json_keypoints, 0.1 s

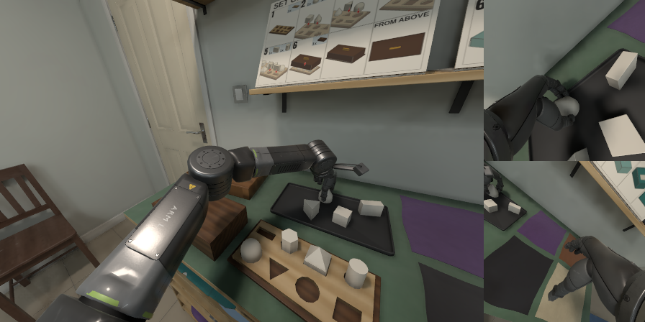R 441 -320 284, 0 0 -100, 100 0 0, 96, tips 15 -12 123, 21 106 124, 4 106 125, -13 107 122, -28 104 102. L 722 97 32, 1 0 -100, -100 9 -1, 39, tips 15 -19 124, 24 -72 125, 6 -73 125, -10 -41 57, -22 -41 52. Base. Head 34 17. Camera 163 51 430, 72 54 -43, 56 -82 -10
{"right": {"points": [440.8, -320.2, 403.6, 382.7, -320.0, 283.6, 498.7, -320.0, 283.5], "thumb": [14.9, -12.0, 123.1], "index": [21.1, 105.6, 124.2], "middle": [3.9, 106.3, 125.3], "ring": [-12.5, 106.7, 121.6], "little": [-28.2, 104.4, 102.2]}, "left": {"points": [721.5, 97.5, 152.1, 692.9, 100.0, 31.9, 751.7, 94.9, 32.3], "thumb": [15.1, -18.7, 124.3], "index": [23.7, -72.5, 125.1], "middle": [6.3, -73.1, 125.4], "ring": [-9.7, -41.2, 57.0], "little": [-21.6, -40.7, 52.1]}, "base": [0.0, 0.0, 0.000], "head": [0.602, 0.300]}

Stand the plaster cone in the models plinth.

{"right": {"points": [440.6, -320.3, 403.7, 382.5, -320.2, 283.7, 498.5, -320.2, 283.6]}, "left": {"points": [721.4, 98.2, 166.9, 700.1, 100.1, 46.7, 744.6, 96.2, 47.1], "thumb": [16.2, -36.6, 120.4], "index": [22.6, -63.5, 123.3], "middle": [6.1, -64.0, 123.0], "ring": [-9.8, -41.2, 56.7], "little": [-21.2, -40.6, 52.3]}, "base": [0.0, 0.1, 0.001]}
